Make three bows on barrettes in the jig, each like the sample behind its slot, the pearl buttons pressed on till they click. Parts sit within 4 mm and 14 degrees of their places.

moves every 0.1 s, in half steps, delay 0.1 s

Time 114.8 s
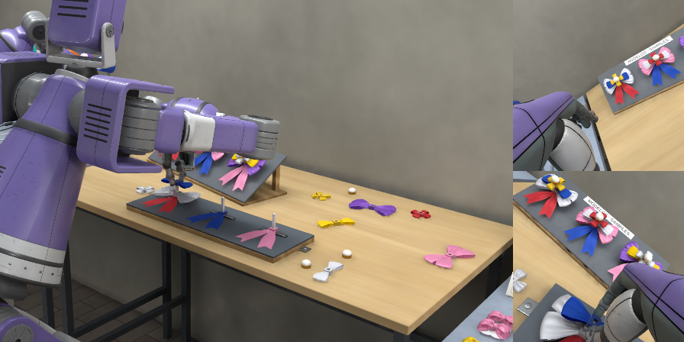C518 R453652687500600500563500578005t516533624i515562625m507544572r490540564e504607631 L380609733500600500439500421096t515512623i521394624m504394625r487393622e312608693

R500510500
R500520500
R500524500
R500522500e499504498
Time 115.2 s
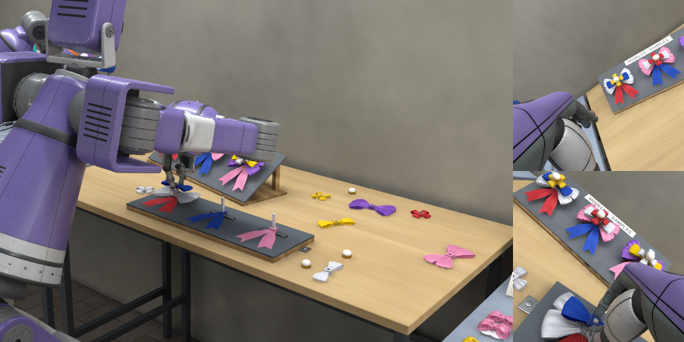C518 R453655687500600500563500578005t516533624i515562625m507544572r490540564e504608631 L380609733500600500439500421096t515512623i521394624m504394625r487393622e312608693

Rt499500500
Rt500499500i500501500
R500500500t500498500i500502500
Rt500498500i500503500
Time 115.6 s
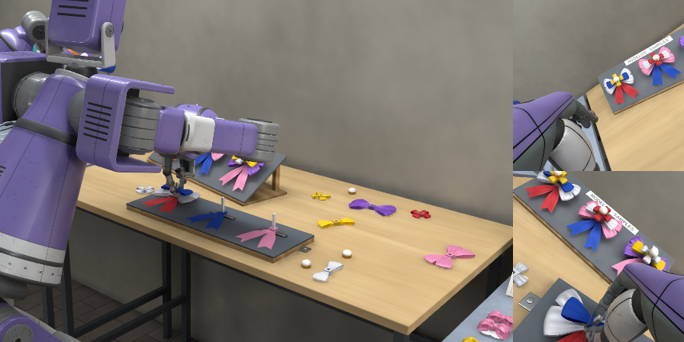C518 R453657687500600500563500578006t515533625i515563625m507544572r490540564e504608631 L380609733500600500439500421096t515512623i521394624m504394625r487393622e312608692

Rt500495500i500504500
Rt500494500m500500501r500500501
hold
hold
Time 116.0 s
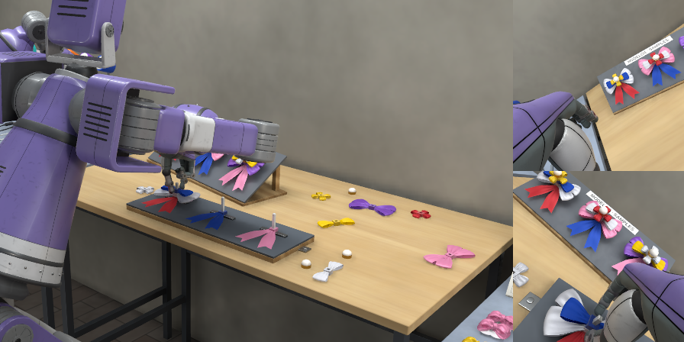C518 R453657687500600500563500578012t515528625i516566625m507544573r490540565e504608631 L380609733500600500439500421096t515512623i521394624m504394625r487393622e312608692

Rm500500501r500500501
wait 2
R500488500
R503474501t500497500i500504501
R511456503t500494500i500506501
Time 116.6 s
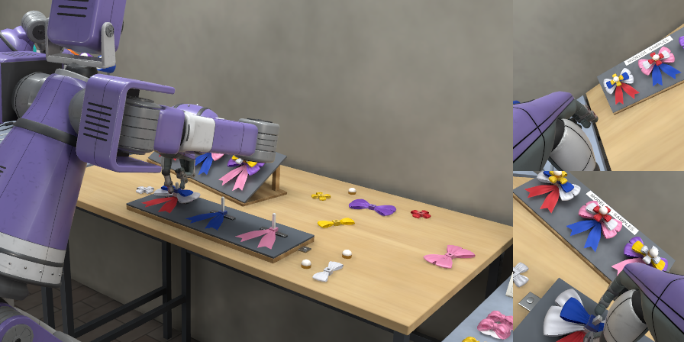C518 R453656687500600500563500578014t515526624i516567625m507544574r490540566e504608631 L380609733500600500439500421096t515512623i521394624m504394625r487393622e312608692

R525446506
R555448514
R586456518e541462452
R608466524e546466437
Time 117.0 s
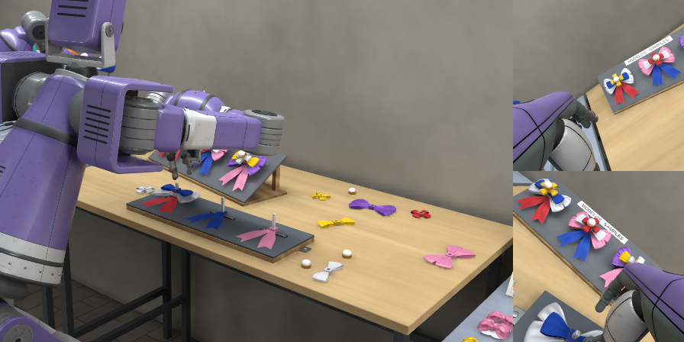C518 R462645689500600500563500578023t515520624i516573626m507544574r490540566e510600625 L380609733500600500439500421096t515512623i521394624m504394625r487393622e312609692

R614476527e537476441
R616482526e530482445
R619482527e524484451
R617484528e517488462
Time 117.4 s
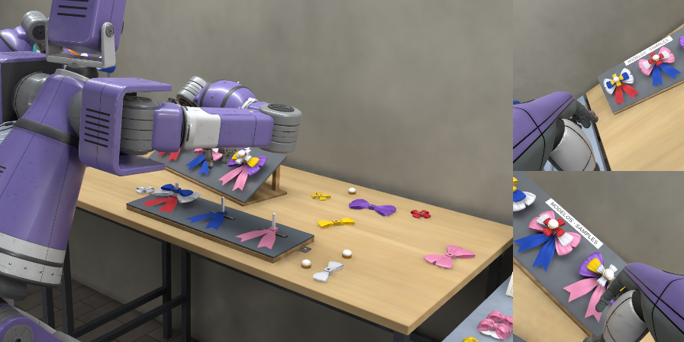C518 R486640694500600500563500578023t515520624i516573626m507544574r490540566e517596613 L380609733500600500439500421096t515512623i521394624m504394625r487393622e312609692

R620488528e514490466
R621492527
R617494528
R617500528
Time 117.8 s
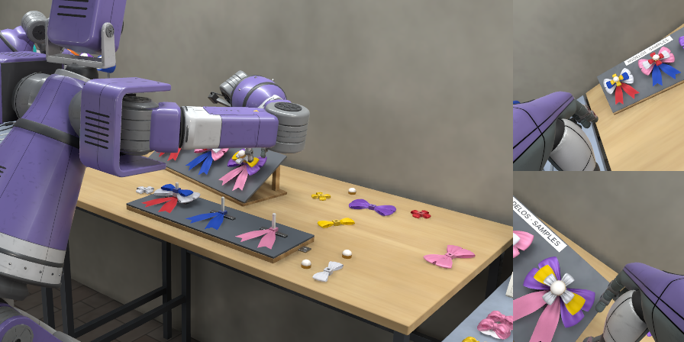C518 R509638700500600500563500578023t515520624i516573626m507544574r490540566e519594609 L380609733500600500439500421096t515512623i521394624m504394625r487393622e312609692

R616508526
R617518528
R613528528e488506531
R599544525e484510535
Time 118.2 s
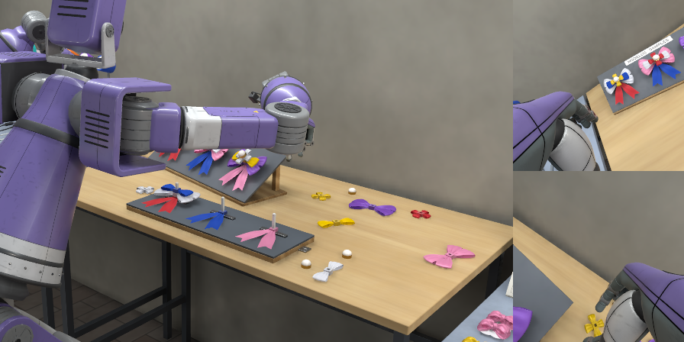C518 R534639705499600500563501578023t515520624i516573626m507544574r490540566e518595611 L380609733500600500439500421096t515512623i521394624m504394625r487393622e312608692

R582556521
R558570514
R537574511
R519560508
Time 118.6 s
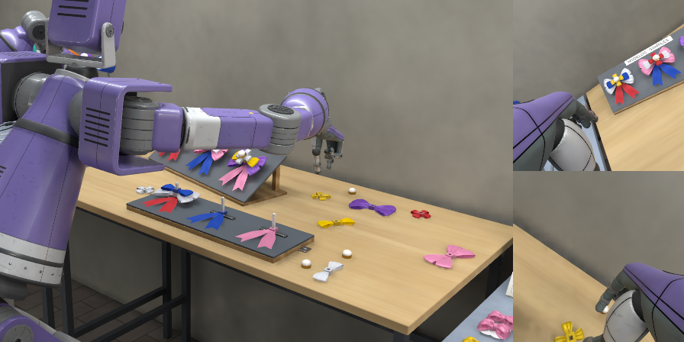C518 R553652710499600500563500578023t515520624i516573626m507544574r490540566e513601620 L380609733500600500439500421096t515512623i521394624m504394625r487393622e312608692

R506542506
R501520502
hold
hold
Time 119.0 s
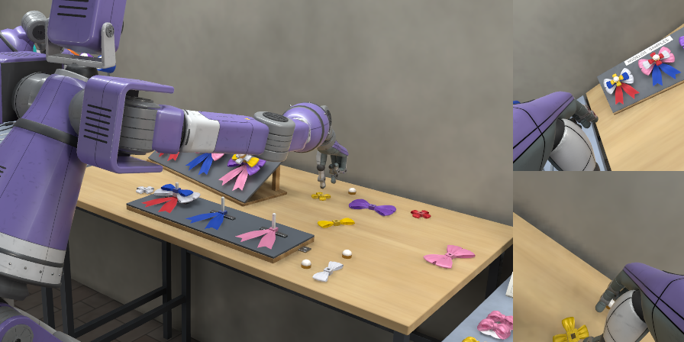C518 R555659710500600500563500578023t515520624i516573626m507544574r490540566e512603622 L380609733500600500439500421096t515512623i521394624m504394625r487393622e312608692

hold
R490508499
R483514499500498500500
R482520497
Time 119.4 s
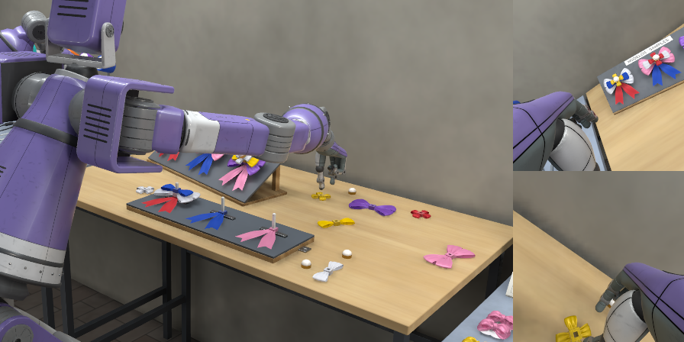C518 R554660710500600500563500578023t515520624i516573626m507544574r490540566e512604622 L380609733500600500439500421096t515512623i521394624m504394625r487393622e312608692

R485524498
R487526498
R493524500
R498518501
